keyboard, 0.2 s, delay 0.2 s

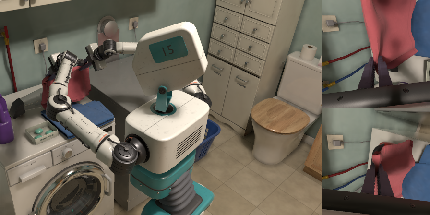R -351 849 1596, -64 66 40, 47 74 -48, 7. L -478 850 1471, -52 67 53, 47 74 -48, 10. Base. Camera 1937, 5 56 83, 100 -8 0

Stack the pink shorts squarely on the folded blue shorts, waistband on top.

R> f10 w1 x1 L> f11 x4
